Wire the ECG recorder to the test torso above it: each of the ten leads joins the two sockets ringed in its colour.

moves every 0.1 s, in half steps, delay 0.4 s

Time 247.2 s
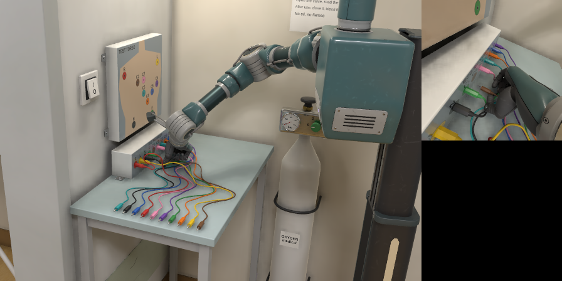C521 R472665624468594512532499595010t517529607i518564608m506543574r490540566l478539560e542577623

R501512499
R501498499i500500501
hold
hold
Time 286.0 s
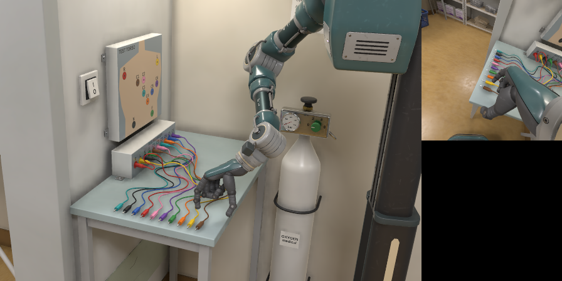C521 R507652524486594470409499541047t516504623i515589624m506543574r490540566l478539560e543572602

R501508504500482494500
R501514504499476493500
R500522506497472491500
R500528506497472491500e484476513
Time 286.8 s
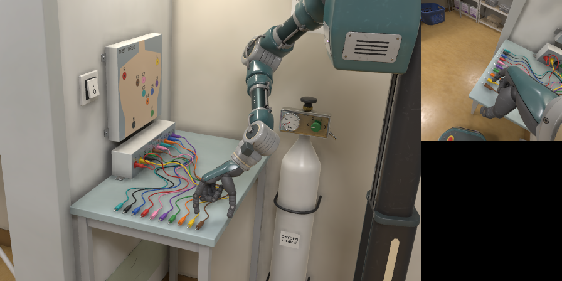C521 R507655525496595468403505524047t515504624i515590625m506543574r490540566l478539560e541568605

R501504499
hold
hold
Rt500501499i500497496
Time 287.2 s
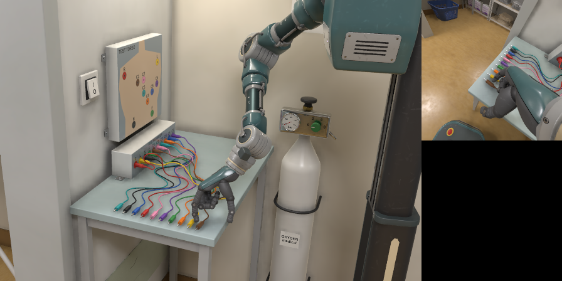C521 R507660526503594467401508514047t515504624i515590625m506543574r490540566l478539560e539566605

Rt500504498i500496499
Rt501514500i501487500m500500498r500500499l501500498
R503500497t500501497i500500498m500500501r500500501l501500500
Rt500502501i500497499m500501500r499500500
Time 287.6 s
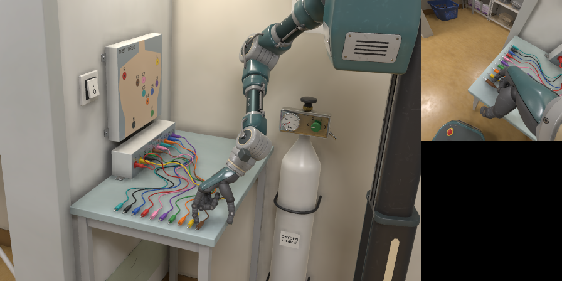C521 R507661526503594467401508514047t515504623i515590625m506543574r490540566l478539560e540566605

Rt500501501i500499499m500500498r500500498l500500499
R501500499t500505499i501494498r500500497l500500497
R500504497t500498494i500502494m500500501r500500501l500500501
R501508496t499496493i499503492
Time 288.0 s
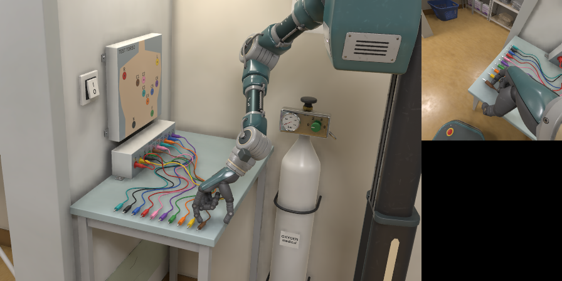C521 R507661526503594467401508514037t516511622i515582622m506543574r490540566l479539559e540566605

R501512493501500501500i499502492
R501512493501500504500t500502491i500498492
R501514493501500507500t501505491i501497494
R503514494501500507500t501506493i501496497
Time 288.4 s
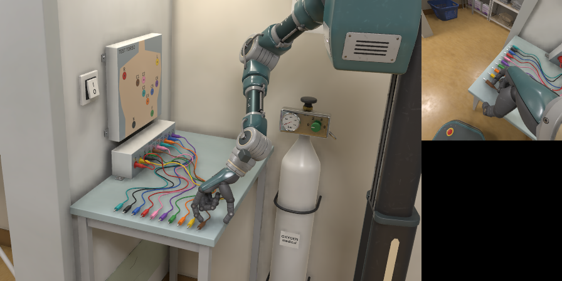C521 R507662526503594467401508514034t516512619i516580618m506543573r490540565l479539559e540567605

R503510494501500507500t500505496
R501508496500500506500t499503500i500496499m500500499r500500499l500500499
R500508497500500506500t500503500i501495499m500500498r500500498l500500498
R500504497501500507500t501505499i501494499m500500498
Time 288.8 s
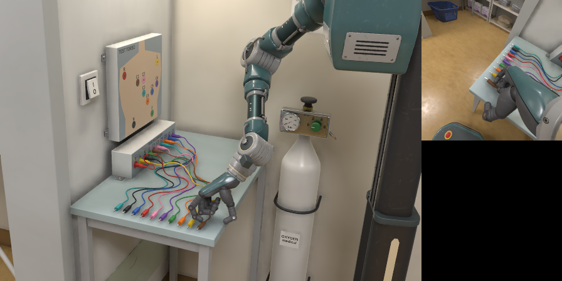C521 R507665525500595467401505514032t516514609i516579608m506544574r490540566l479539560e541569603

Rt501505498i501495499m500500498r500501498l500500498
Rt500501499i500499500m500500502r500500501l500500501
R501500499t501507498i501493498m500500501r500501500l501500500
Rt500498500i500499501m500500502r500500502l501500502e494494500
